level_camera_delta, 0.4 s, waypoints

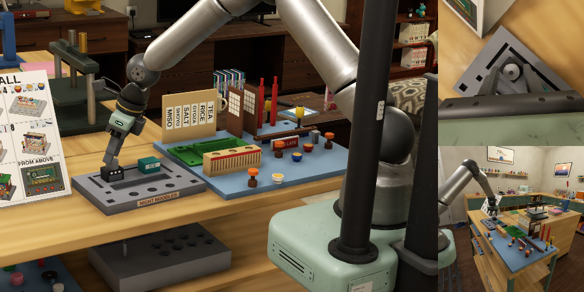R -231 616 1562, -34 94 6, 18 0 98, 42. Base. Camera 701, 1 35 94, 100 -4 0

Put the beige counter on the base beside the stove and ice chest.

R550466517499489494500
